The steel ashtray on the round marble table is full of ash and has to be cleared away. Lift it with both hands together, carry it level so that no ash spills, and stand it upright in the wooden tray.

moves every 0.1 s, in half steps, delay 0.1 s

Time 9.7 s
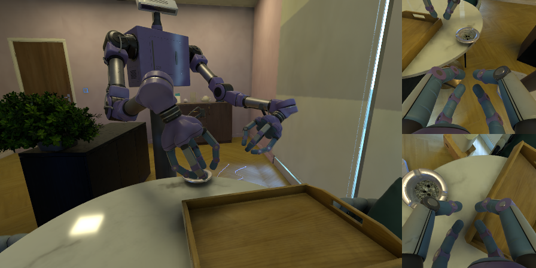C514 R501561387544590502499503400047t500466678i532500678m500533678r467500678 L551562447427557462432442544030t500525679i525500679m500475679r475500679

R559506487485534512500
R562506488488534513500
R564506487490534514500
R561508486493534515500
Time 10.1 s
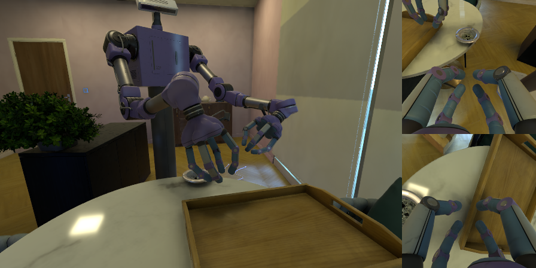C514 R513562383535592483474492404050t500465678i534500679m500535679r465500679 L551562447427557462432442544030t500525679i525500679m500475679r475500679

R563506486495532515500
R561506486497530514500
R548504491498526511500
R535502496498518507500
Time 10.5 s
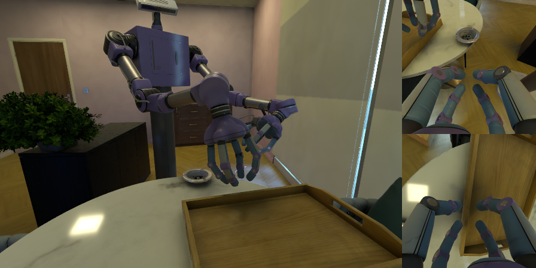C514 R526564379520594473453485413050t500465678i535500679m500535679r465500679 L551563447427557462432442544030t500525679i525500679m500475679r475500679

R516502498
R506500500499502503500
hold
R501500502500500500500
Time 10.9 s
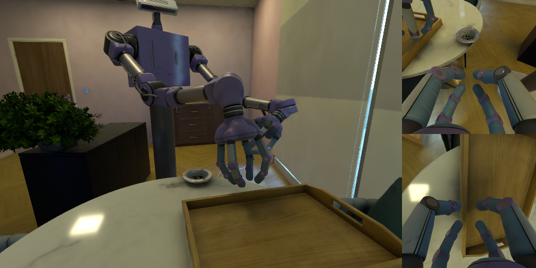C514 R530565378514595471447483417050t500465678i535500679m500535679r465500679 L551562447427557462432442544030t500525679i525500679m500475679r475500679

hold
R499512498500496500500
R501526497499494503500
R502540499
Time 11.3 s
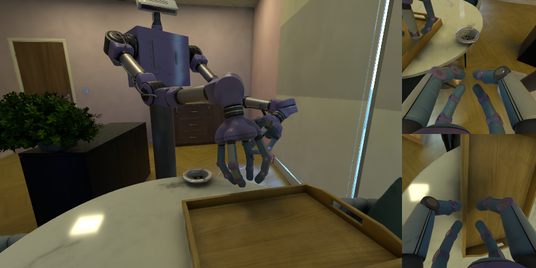C514 R530565378514595471447483417050t500465678i535500679m500535679r465500679 L551562447427557462432442544030t500525679i525500679m500475679r475500679

R503544501500496500500
R500544500499488503500
R498538501496474506500
R501522502492454514500
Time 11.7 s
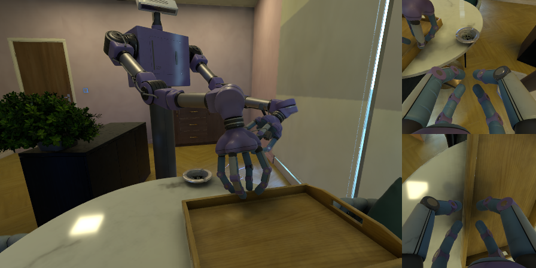C514 R530575378514595472452481414050t500465678i535500679m500535679r465500679 L551562447427557462432442544030t500525679i525500679m500475679r475500679

R500508500490438519500
R499500504492452514500
R497500510498476505500
R497500516500486500500r501505500
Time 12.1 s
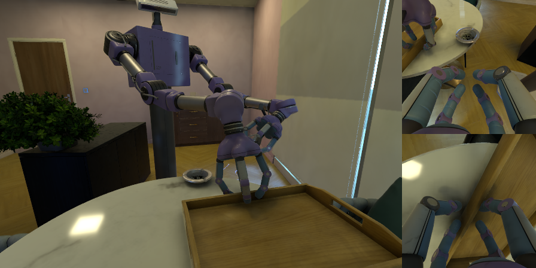C514 R530577378514595471488473405050t500465678i535505679m500535679r465496679 L551563447427557462432442544030t500525679i525500679m500475679r475500679

R496500523500484500500i499494500r501506500
R495502532500478500500
R494500536500474500500i498492499r501507500
R495500538498470501500r501508500
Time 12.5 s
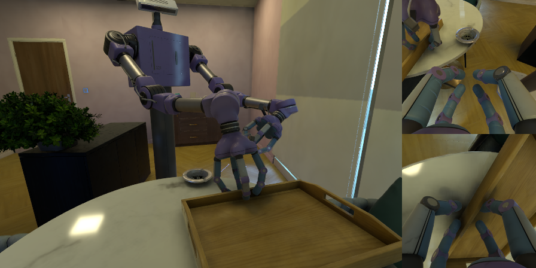C514 R529577383517595473499473404050t500465678i536508679m500535679r465495679 L551562447427557462432442544030t500525679i525500679m500475679r475500679

R496500542498470501500i498490499r501509500
R497500544500470500500i498489499r501510499
R498502546500468500500i498488499r502511499
R499502549498470501500i498487499r502511499
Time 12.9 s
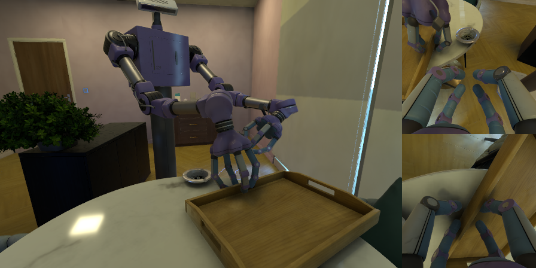C514 R528577392522595477519473406050t500465678i535507679m500535679r464496679 L551562447427557462432442544030t500525679i525500679m500475679r475500679

R501500551498472501500i498487499r502511499
R503500548501474502500i499486499r503511499
R502502542501478502500i499486500
R503502533500484500500
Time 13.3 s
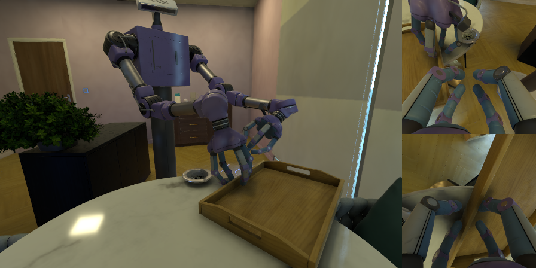C514 R528577403526595481537472411050t500465678i534501678m500535679r464501679 L551562447427557462432442544030t500525679i525500679m500475679r475500679

R502502523i500490500r503505499
R500504513508518497500i501493500
R499502504516548492500i501494500r502503499
R500498500519564489500i501506501r499494500
